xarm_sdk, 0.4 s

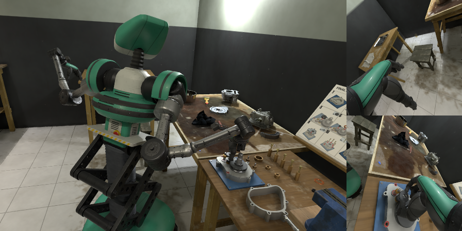R 109 -505 68, 0 1 -100, 96 28 0, 15, tips 17 26 106, 18 67 108, 7 45 64, -10 41 58, -22 41 52. L 242 677 168, 0 0 -100, -100 0 0, 96, tips 15 12 123, 21 -106 124, 4 -106 125, -13 -107 122, -28 -104 102. Base. Camera -710 -660 581, 81 44 -39, 50 -86 6
right.set_servo_cartesian([109.1, -504.9, 67.5, 180.0, -0.7, 106.5])
right.set_gripper_position(130)
right.move_thumb(17.4, 26.1, 106.3)
right.move_index(17.7, 66.8, 107.8)
right.move_middle(6.5, 44.8, 64.4)
right.move_ring(-10.4, 41.5, 57.7)
right.move_little(-21.6, 40.9, 52.4)
left.set_servo_cartesian([241.5, 676.9, 168.2, -179.8, -0.1, -89.9])
left.set_gripper_position(850)
left.move_thumb(15.0, 12.0, 123.1)
left.move_index(21.1, -105.7, 124.2)
left.move_middle(4.0, -106.2, 125.3)
left.move_ring(-12.6, -106.9, 121.5)
left.move_little(-28.1, -104.4, 102.2)
base.move(0.0, 0.0, 0.0)

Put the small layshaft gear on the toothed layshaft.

right.set_servo_cartesian([109.1, -504.6, 63.5, 180.1, -0.9, 106.4])
right.set_gripper_position(97)
right.move_thumb(17.7, 28.0, 105.4)
right.move_index(18.3, 62.4, 106.3)
right.move_ring(-10.6, 41.7, 57.4)
right.move_little(-21.2, 40.9, 52.3)
left.set_servo_cartesian([241.3, 677.2, 168.0, -179.8, -0.1, -89.9])
base.move(0.0, -0.1, 0.0)
